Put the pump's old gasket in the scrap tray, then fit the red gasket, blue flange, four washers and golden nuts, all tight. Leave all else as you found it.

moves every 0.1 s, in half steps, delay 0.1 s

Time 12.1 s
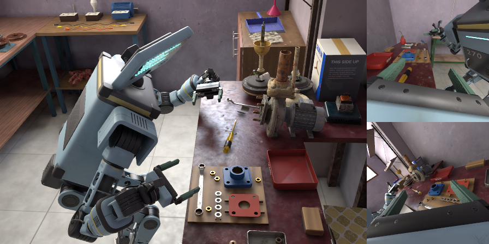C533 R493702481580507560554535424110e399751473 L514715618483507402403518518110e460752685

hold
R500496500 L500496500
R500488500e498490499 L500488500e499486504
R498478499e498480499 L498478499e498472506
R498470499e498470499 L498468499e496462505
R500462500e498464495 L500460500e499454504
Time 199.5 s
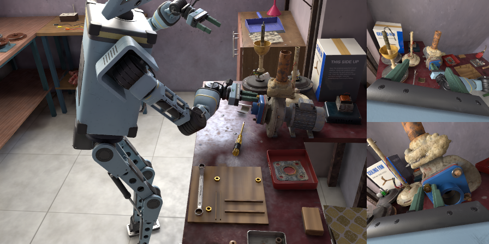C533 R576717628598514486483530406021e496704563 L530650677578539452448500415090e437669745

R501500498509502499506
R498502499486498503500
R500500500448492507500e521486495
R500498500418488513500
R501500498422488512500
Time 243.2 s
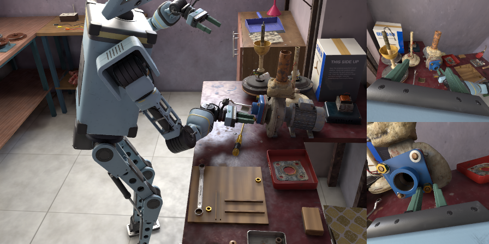C533 R569734607598515487490480402027e488711544 L530650677578539452448500415090e437669745

R500498500392484517500
R500500500392484517500
R500498500395482516500e536474495
R501498498406484514500
R503498499443490508500
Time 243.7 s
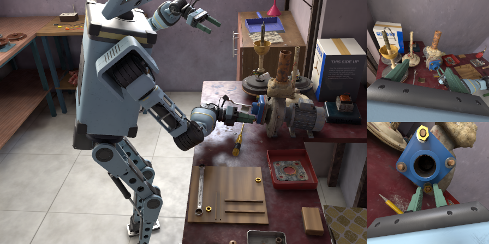C533 R569734607598515486509407464027e496705542 L530650677578539452448500415090e437669745

R500502500480498503500
hold
R499500502500500500487
hold
hold
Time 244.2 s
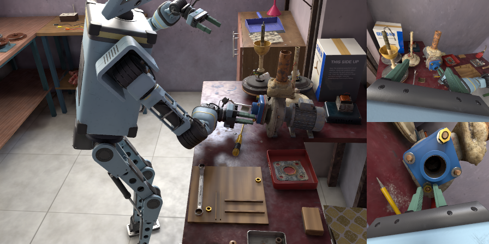C533 R569734606598515486512403480019e497705542 L530650677578539452448500415090e437669745

hold
R500500500500500500495
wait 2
R499500502520502497500
R499500502545506494500
R499502502573510490500
R499502502596514486500
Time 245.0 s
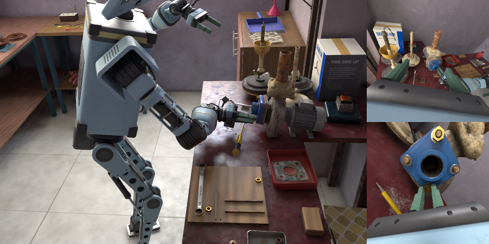C533 R569734606598515486508409458018e494707542 L530650677578539452448500415090e437669745

R500502500607516486500
R500500500609518485500
R500500500607518484500
R500500500609518485500
R500500500610518483500e475516509
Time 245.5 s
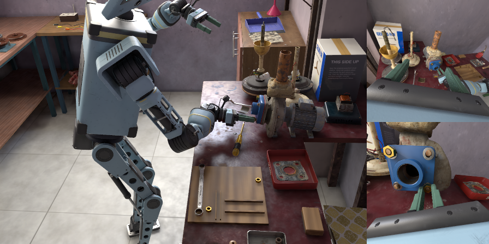C533 R569734607598515487489485402018e485713544 L530650677578539452448500415090e437669745

R500500500610518483500
R500500500609518485500
R500500500609518485500
R501500498609518485500
R499500497609518485500
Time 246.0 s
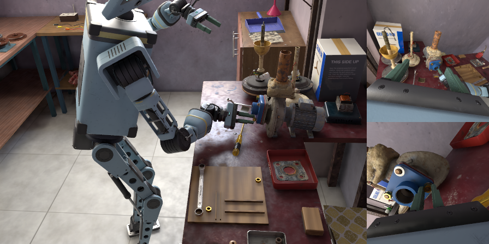C533 R569734607598515487481577440018e478717548 L530650677578539452448500415090e437669745

R499500497605518486500e478508513
R499500497596516486500
R500502496568512491500
R500502496534506496510
R499502497495500502509
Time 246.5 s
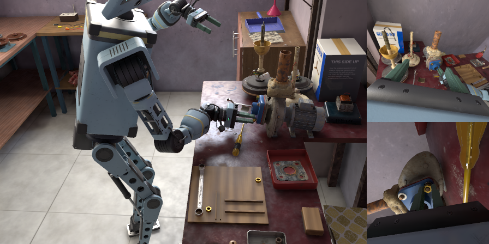C533 R569734607598514487488598516020e473718550 L530650677578539452448500415090e437669745

R500500500460494508500
R500500500426490512500
R500500500402486513500
R500502500393484516500
R500500500390482517500e532486485
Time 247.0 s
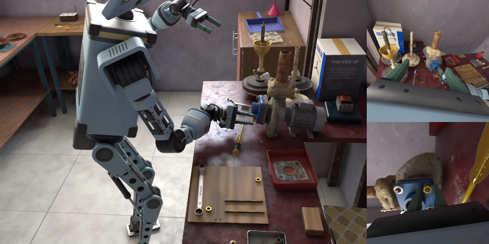C533 R569734607598515486481589459027e477717548 L530650677578539452448500415090e437669745

R500500500390482517500
R500500500391482515500
R500502500391482515500
R500500500391482515500
R501500498390484517500e535480488
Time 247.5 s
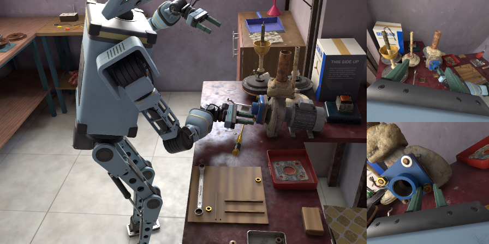C533 R569734607598514487485508401027e485713544 L530650677578539452448500415090e437669745

R501500498390484517500
R500498500392484517500
R500500500393484516500
R500498500395482516500
R501498498402484515500
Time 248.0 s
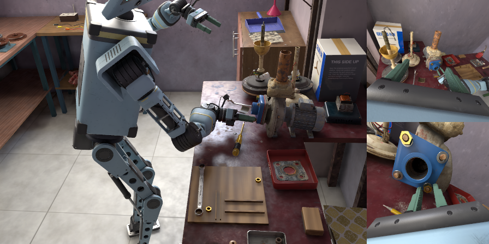C533 R569734607598515486504419441027e494707543 L530650677578539452448500415090e437669745

R500498500429488511500
R500502500464494505487
R500500500504500500500
R500500500538506496500
R500502500573512490500
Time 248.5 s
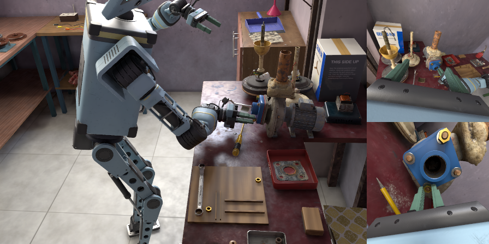C533 R569734606598515487511404473019e495706542 L530650677578539452448500415090e437669745

R500502500598516485500
R500502500607518484495e474518505
R500502500607518484500
R500500500609518485500
R500500500609518485500
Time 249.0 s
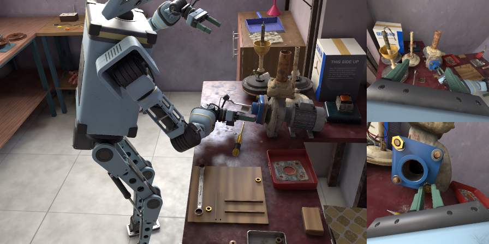C533 R569734607598515487493464407018e488711544 L530650677578539452448500415090e437669745

R500500500609518485500
R500500500610518483500
R500500500609518485500
R501500498609518485500
R501500498609518485500e476510512
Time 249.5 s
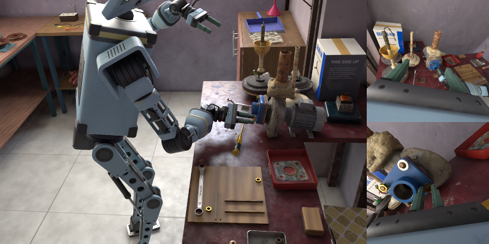C533 R569734607598515487481561423018e479716547 L530650677578539452448500415090e437669745

R501500498609518485500
R501500498605518486500
R499500497596518486500
R500502496570512491500
R500502496536506497510
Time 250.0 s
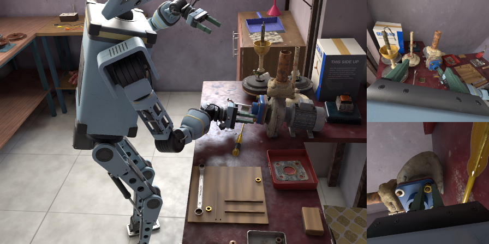C533 R570734608598514487487599508018e473718550 L530650677578539452448500415090e437669745

R499502497488500502509
R500500500448492507500
R500500500418488513500e527492487
R500500500400484514500
R500502500393484516500
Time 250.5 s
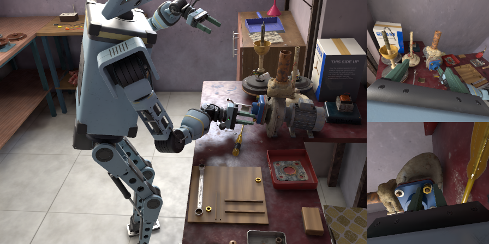C533 R569734607598515486482594472027e477717548 L530650677578539452448500415090e437669745

R500500500390484517500
R500500500390482517500
R500500500393482516500
R501500498393484516500e535482488
R500500500390484517500
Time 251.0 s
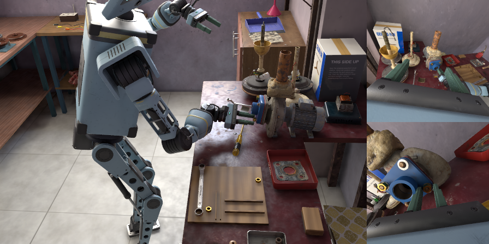C533 R569734607598515487484522404027e484713545 L530650677578539452448500415090e437669745

R503500499390482517500
R500500500390482517500
R500498500391482515500
R500498500393482516500
R500498500395484516500
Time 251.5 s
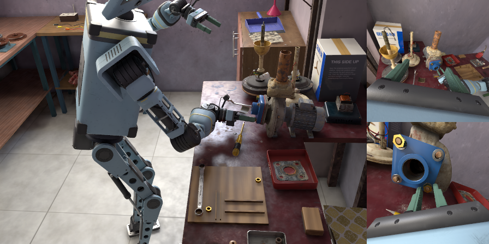C533 R569734607598515487501428431027e493708543 L530650677578539452448500415090e437669745

R500498500404486514500
R500500500442492509500
R500500500480496503500
R500500500
R500502500500500500487
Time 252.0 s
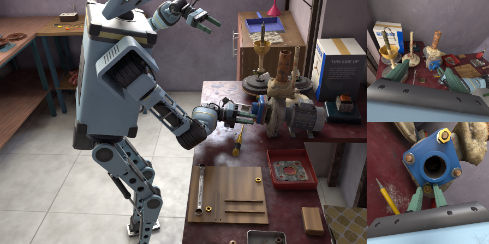C533 R569734606598514487512403481027e496706542 L530650677578539452448500415090e437669745

hold
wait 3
R500500500502500501495
hold
hold
R500500500519502497500
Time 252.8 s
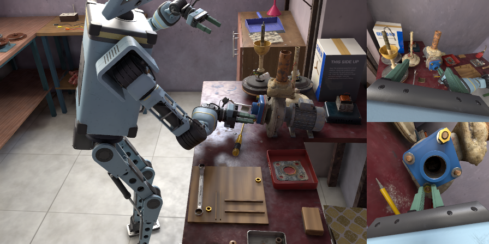C533 R569734606598515486512403480018e496706542 L530650677578539452448500415090e437669745

R500500500543506494500
R500502500573512490500e484512502
R500502500596516486500
R500502500607516486500
R500502500609516485500
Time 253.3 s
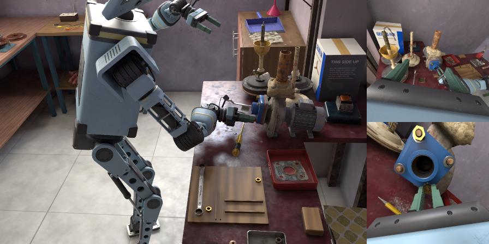C533 R570734607598515486500431427018e491709543 L530650677578539452448500415090e437669745

R500500500609518485500
R500500500609518485500
R500500500609518485500
R500500500609518485500
R500500500607518484500e476512512
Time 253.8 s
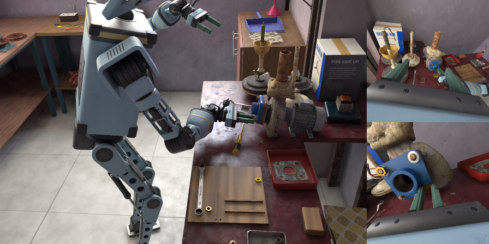C533 R570734607598515487482537409018e482715546 L530650677578539452448500415090e437669745

R500500500607518484500
R501500498609518485500
R499500497609518485500
R499500497605518486500
R499500497596516486500
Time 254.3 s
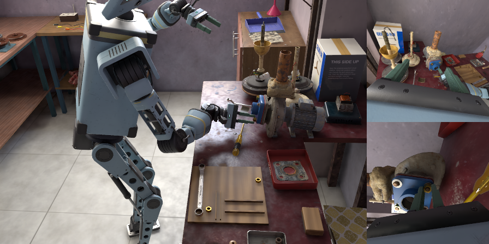C533 R570734607598514487483596476018e475718550 L530650677578539452448500415090e437669745

R499502497568512491500
R499502497534506496510
R499502497495500502509e506498496
R499502497460494508500e514494491
R500498500426490512500
